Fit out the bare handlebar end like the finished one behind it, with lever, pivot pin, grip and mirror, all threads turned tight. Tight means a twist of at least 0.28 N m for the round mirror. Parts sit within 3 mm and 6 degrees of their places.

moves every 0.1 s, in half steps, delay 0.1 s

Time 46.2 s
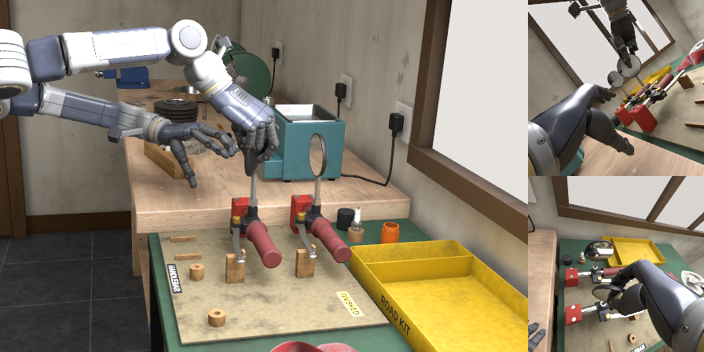C519 R498584532511596524589501454011t515532625i524557625m507559625r490543556l478541551e399542494 L475605569561571465438571535096t515512623i521394624m504394625r487393622l472396602e362568566

R497500496500530500500
R499500497500520500500
R499500497500510500500
hold
Rt505513496m499492496
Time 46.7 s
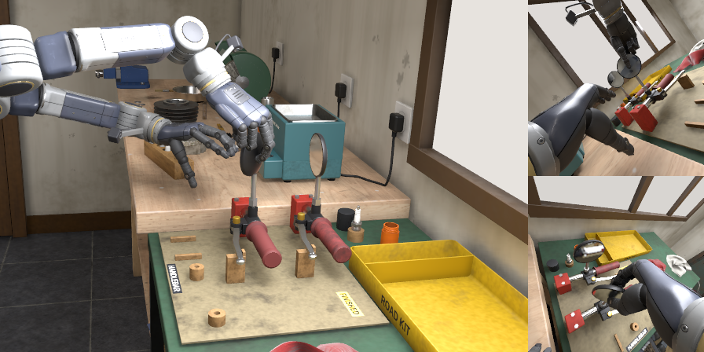C519 R498584532515596522580501441011t515532625i524557625m507559625r490543556l478541551e402541494 L475605569561571465438571535096t515512623i521394624m504394625r487393622l472396602e362568566

hold
R499500497498498499500t504510498i499496499m499494498
R503494499492490494500t501503499i500498499m500498499
R505488503484482487500t499499500i500501500m500501500
R516480508480478483500t500498500i500502500m501503500
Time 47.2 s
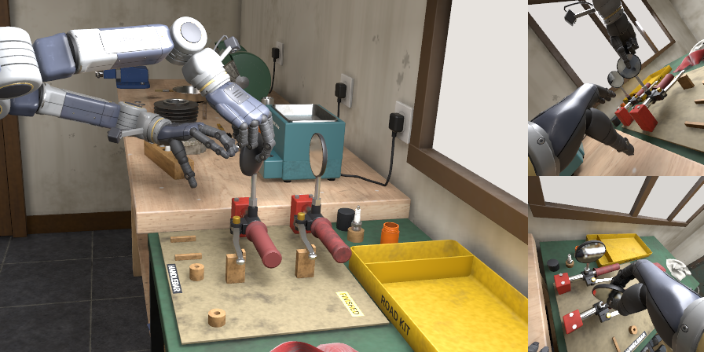C519 R499583532518597516584493447014t514529625i524557625m506558625r490543556l478541551e401542493 L475605569561571465438571535096t515512623i521394624m504394625r487393622l472396602e362569566

R524476514480476483500t500499500i500504500m500505501
R529476513480476483500t501499499i500505500m500505500
R535474511480476481500t502495499i500514500m500511500r500499502l500500503e519500498
R536476509480476481500t503489498i499519500m500518500r500498506l500499503e519500498
R534478508480478483500t503482498i500525500m500522500r500500505l501498506
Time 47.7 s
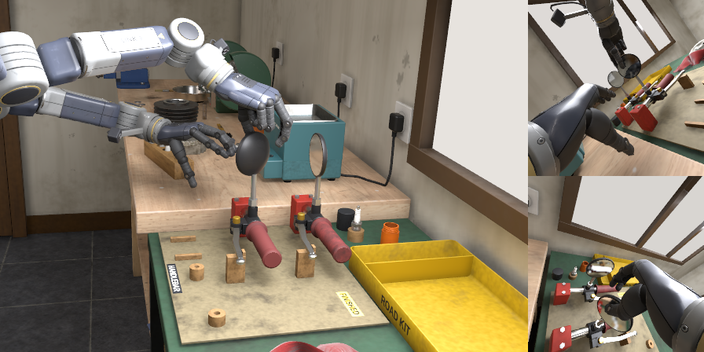C519 R507577537532595503591471471044t515513625i524572626m507572625r490541559l478541553e405544492 L475605569561571465438571535096t515512623i521394624m504394625r487393622l472396602e362568566

R535484506480478483500t502474497i500525500m500525500r500499503l501498504
R534488504481478484500t502474496i500522500m500526500r500500502l500500503
R537494489489486490500t502478494r500500502l500500502
R537498472t501487495i499507498r500500502
R524500449t498496498i500504499r500500502
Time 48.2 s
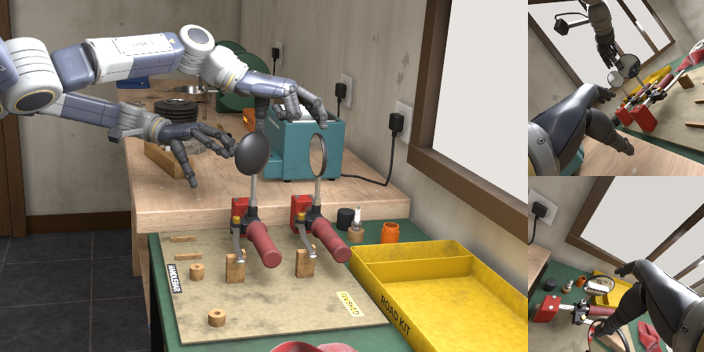C519 R518575536541591496590458489096t521476618i524602626m507605626r490541564l479539558e410546491 L475605569561571465438571535096t515512623i521394624m504394625r487393622l472396602e362568566

R502500434500500500500t495502501r500500502l500500501e471520494
R468500439t491505502r500500502e445524493
R437500457t489506502i500503499r500499501e434526489
R427500494t488503500
R438498534t493500499
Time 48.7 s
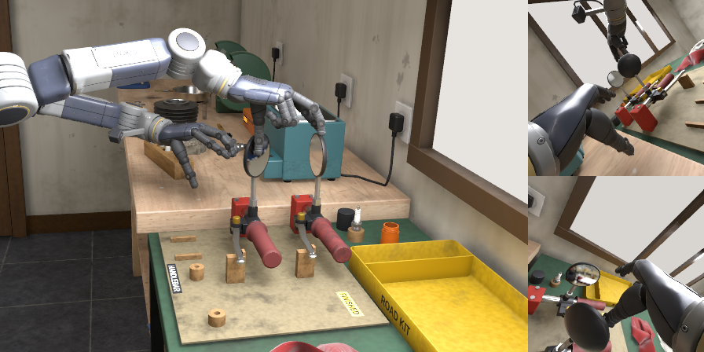C519 R509575525542591496590458489096t513487622i524605624m507606626r490540566l478539559e397552488 L475605568561571465438571535096t515512623i521394624m504394625r487393622l472396602e362569566

R472500560
R509502567t502498500
R542502546t506499501
R563500514t508501502
R561500473t508504503e541486503
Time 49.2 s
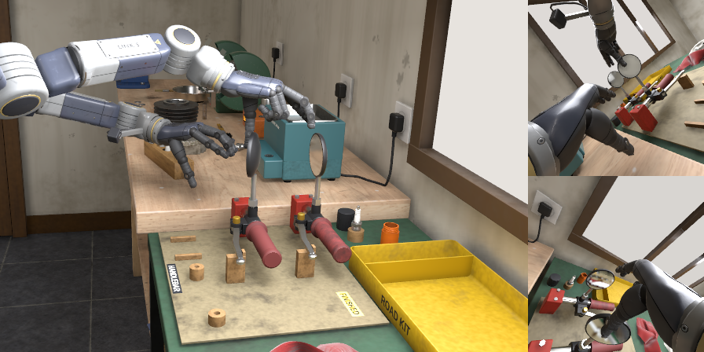C519 R513575538541591495590458490096t512482620i524606624m507606626r490540566l478539559e408546491 L474605569561571465438571535096t515512623i521394624m504394625r487393622l472396602e363568566

R542498443t505507503
R501498431t501508503
R462498438t498506502
R438498468t496503501
R430500505t494499499e449510494
